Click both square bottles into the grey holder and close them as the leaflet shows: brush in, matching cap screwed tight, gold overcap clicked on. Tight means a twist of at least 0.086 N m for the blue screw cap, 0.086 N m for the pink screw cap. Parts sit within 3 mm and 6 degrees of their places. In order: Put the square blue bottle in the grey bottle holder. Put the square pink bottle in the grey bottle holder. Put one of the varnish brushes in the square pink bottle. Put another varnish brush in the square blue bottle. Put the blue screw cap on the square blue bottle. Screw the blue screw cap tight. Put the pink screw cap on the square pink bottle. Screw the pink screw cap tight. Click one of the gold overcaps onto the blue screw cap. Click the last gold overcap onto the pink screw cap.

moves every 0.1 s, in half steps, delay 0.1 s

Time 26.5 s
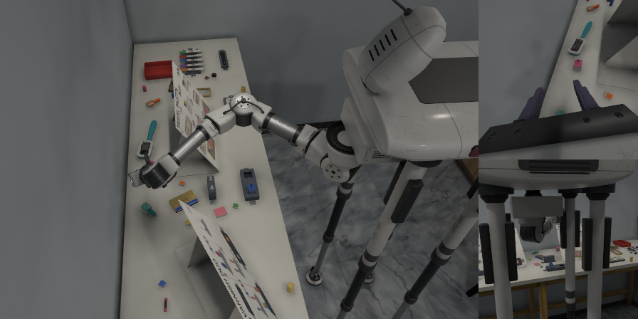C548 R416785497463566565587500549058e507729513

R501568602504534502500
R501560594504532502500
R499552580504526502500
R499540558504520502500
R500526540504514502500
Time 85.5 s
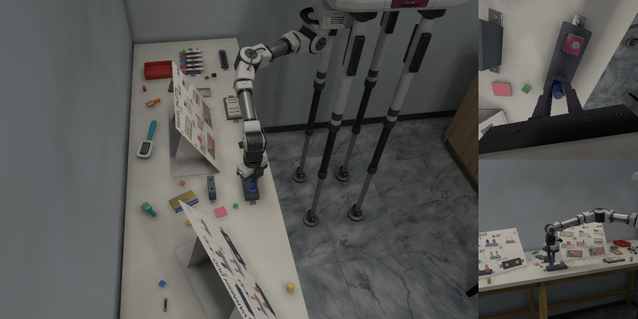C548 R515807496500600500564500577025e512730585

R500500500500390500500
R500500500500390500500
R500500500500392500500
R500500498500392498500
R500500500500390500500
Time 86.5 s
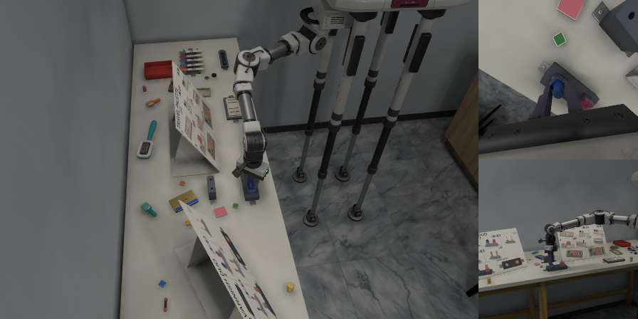C548 R516807496500600500403500523025e511734586

R500500500500390498500
R500500500500392498500
R500500500500392500500
R500500500500390500500
R500500500500390500500
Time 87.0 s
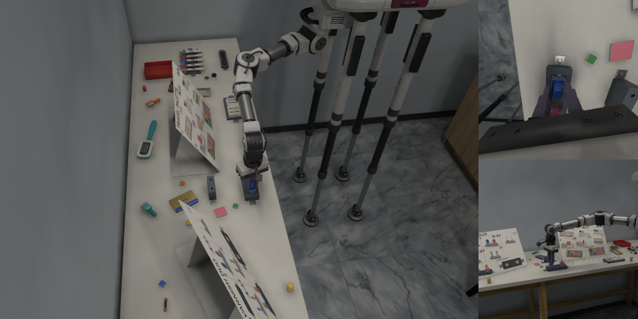C548 R516807496500600500425500434025e511735586

R498500500500396500500
R500500500500422500500
R500500500500452500500
R502500500500478500500
hold
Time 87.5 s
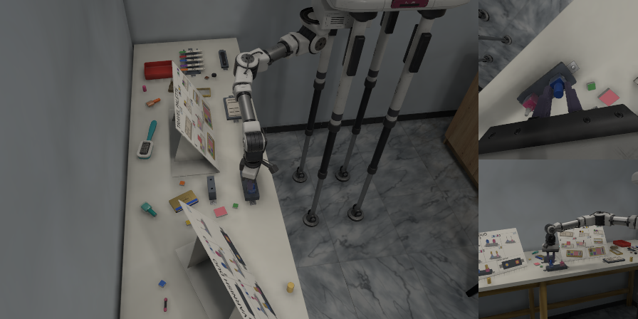C548 R515807496500600500474500403025e510736586

hold
R500500498500502500475
hold
R500500500
hold
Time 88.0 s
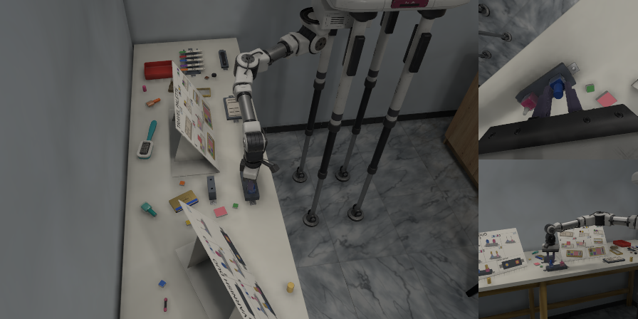C548 R516807496500600500475500403017e511736586

hold
hold
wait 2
R500500500500542500500
R500500502500584500500
R500500502500608500500
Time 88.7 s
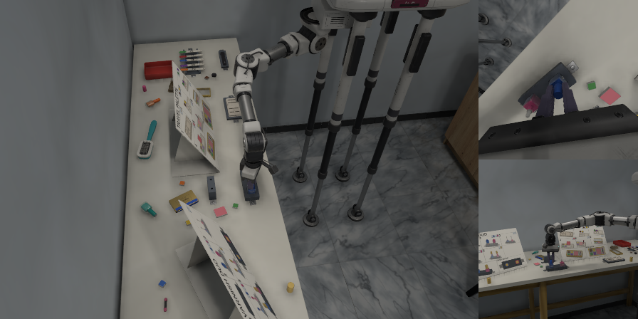C548 R516807496500600500449500414016e511736586

R500502502500608500500
R500502502500608500500
R500502502500608500500
R500502502500610500500
R500502502502610500500
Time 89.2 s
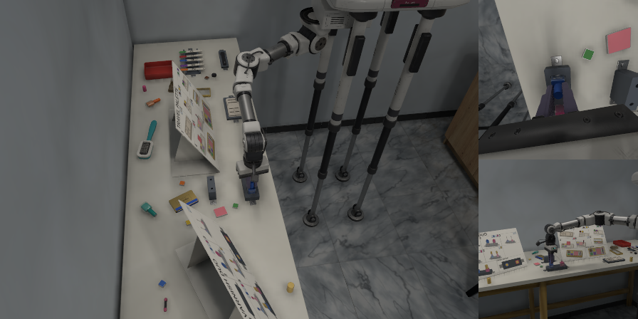C548 R515807496500600500400500502016e511735586

R500502502502610502500
R500502502502608502500
R500502502500608502500
R500502502500604502500
R500502502502580500500
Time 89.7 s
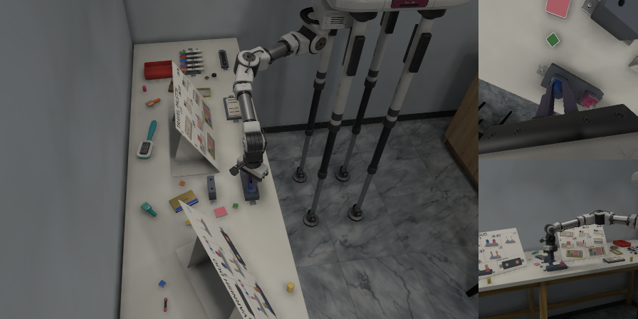C548 R515807496500600500435500576016e511733585

R500502502502554500500
R500502502502540500500
R500502502500536500500
R500502502502536500500
R500502502502540500500
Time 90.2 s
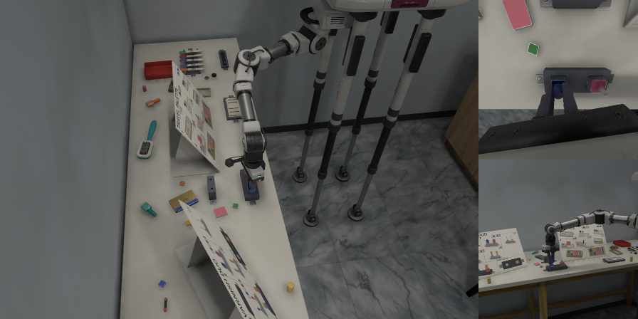C548 R515807496500600500470500595016e511733585

R502502502502564500500
R500502502502584500500
R500502502502574500500
R500502502502550500500
R502502502502536500500
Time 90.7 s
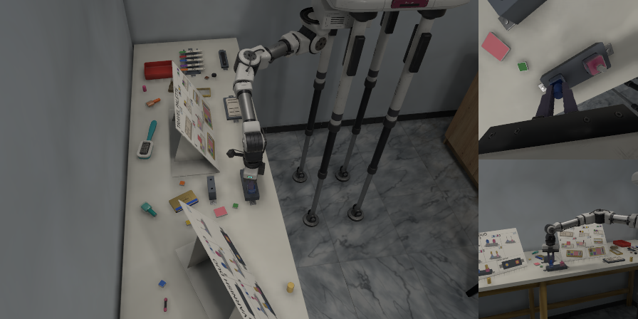C548 R515807496500600500525500597016e511731585

R502502502502532500500
R500502502502530500500
R500502502502528500500
R500502502502522500500
R500502502502516500500
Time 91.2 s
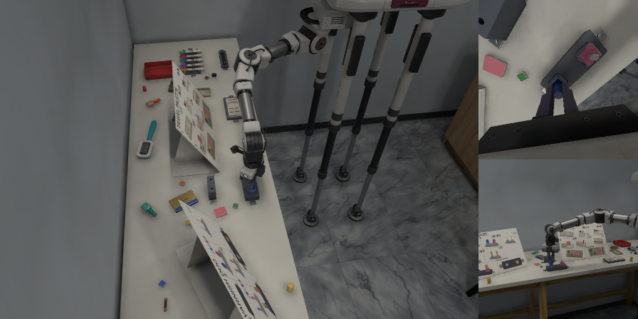C548 R515807496500600500549500587016e511731585

R500502502502512500500
R500502502502510500500
R500502500502510500500
R500502500502510500500
R500500500500496500500
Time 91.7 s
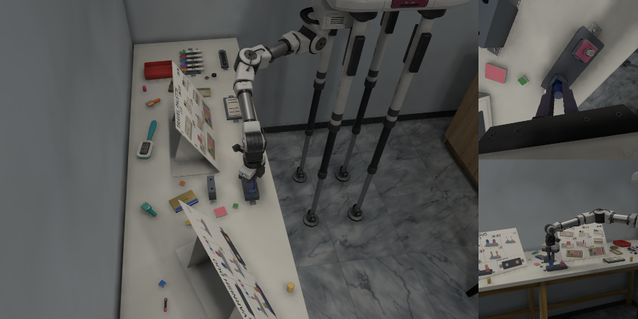C548 R515807496500600500558500582016e512731585

hold
hold
hold
hold
R500500500500500500510
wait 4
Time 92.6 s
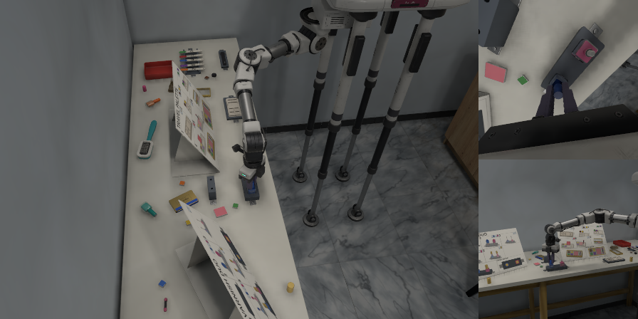C548 R515807496500600500555500584026e512731585

hold
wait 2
R500480500
R498460502500500500510
R492450508500498502500
R484452522
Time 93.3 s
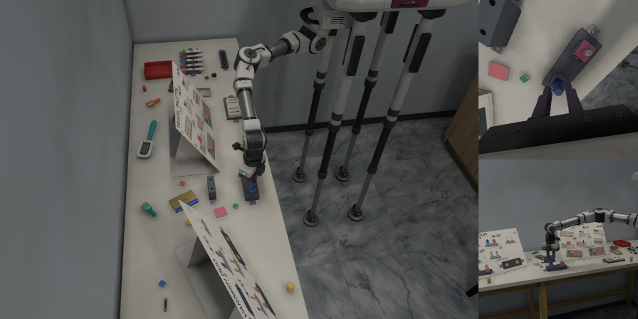C548 R515801497500600500554500584026e511727586

R467452544504494504500
R451450567506490506500
R439448585506488510500
R431450595506488510500
R427450597506486510500
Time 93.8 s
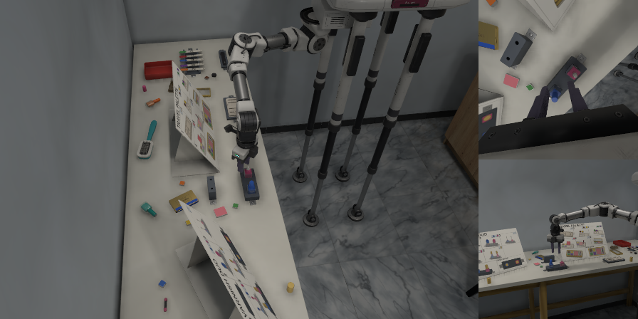C548 R502788514493600503547501588036e503716602

R425452597506486510500
R425450599506486512500
R427452599508486512500e481476590
R427450597508486512500e483488590
R425450593506486510500e483502592
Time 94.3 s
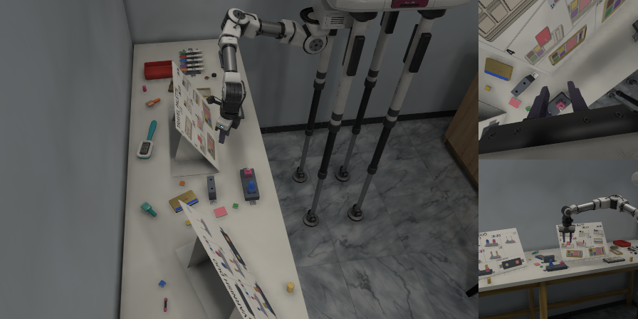C548 R485777537483598506537501593036e498708625

R425444593504486512500e489498592
R427442593504488512500e499486588
R427440591504488512500e505484582
R425440589504488512500e503500580
R425440589504488512500e507498578
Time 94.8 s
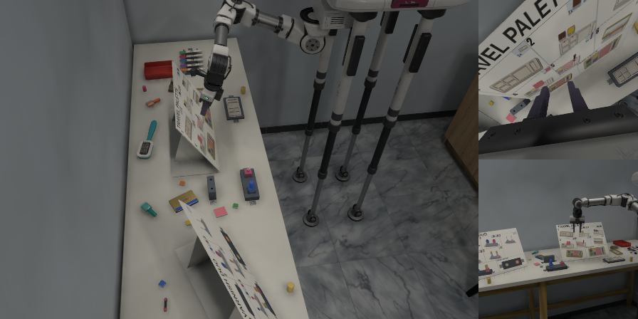C548 R464761563471595507525501597036e497706648

R425440589504488512500
R423442589504488512500
R421448591504488512500
R419458593502488512500e513514568
R419470597502490512500e509530568
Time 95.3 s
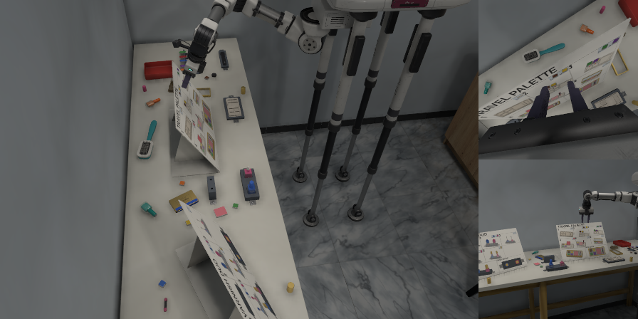C548 R447748584462592506515500599036e501704666

R417484599502490512500e513530566
R419496599502490512500
R421510599500490510500
R421522599500492510500
R423536597500492512500
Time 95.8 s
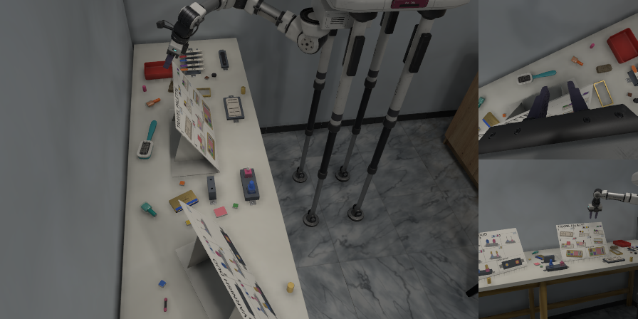C548 R424747612452588502505500600036e505711682

R427548595500492512500
R433560593500494512500
R437568587500494514500
R443580581500494518500
R449588577500494520500
